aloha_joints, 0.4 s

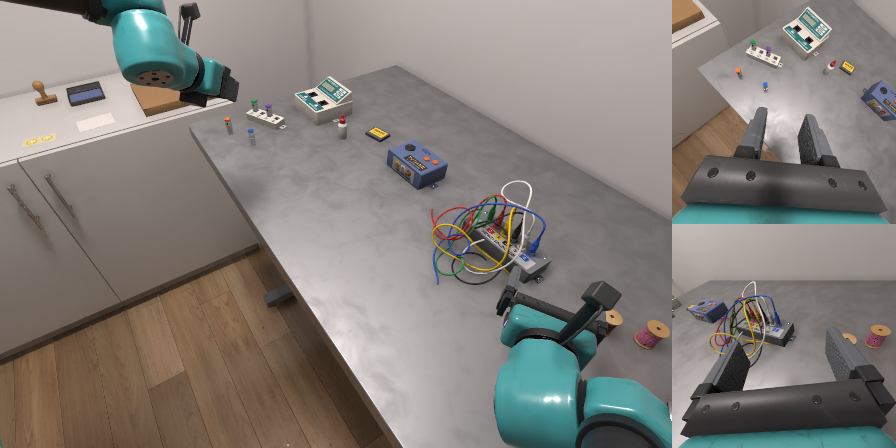R joints 8 54 69 119 28 31, 893 -204 112, 91 38 -16, 38 -92 0, 94. L joints 8 27 83 111 -32 65, 727 428 231, 65 41 -64, 53 -85 0, 40. Camera 466 -251 567, 44 55 -72, 78 -63 0
[0.145, 0.469, 1.449, 1.929, -0.564, 1.132, 0.43, 0.134, 0.942, 1.196, 2.072, 0.497, 0.542, 1.00]

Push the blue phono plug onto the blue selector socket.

done
